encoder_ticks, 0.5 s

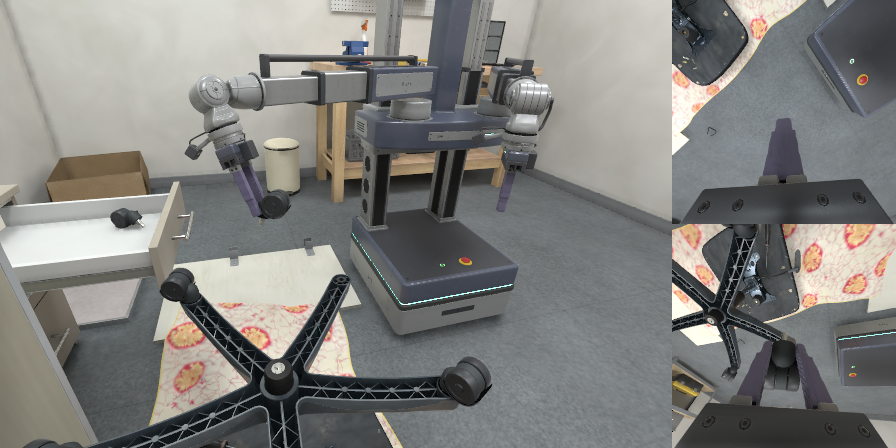R joints 63 140 133 22 -99 -128, 419 -697 655, 26 30 -92, -91 40 -12, 35. L joints -35 67 80 0 -90 91, 499 -143 636, 0 0 -100, -83 56 0, 0. Torso joints 385. Camera 1096 -730 956, -85 26 -45, 28 96 2
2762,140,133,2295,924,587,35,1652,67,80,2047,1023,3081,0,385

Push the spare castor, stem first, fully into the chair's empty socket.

2685,118,111,2393,853,709,0,1652,67,80,2047,1024,3081,0,385
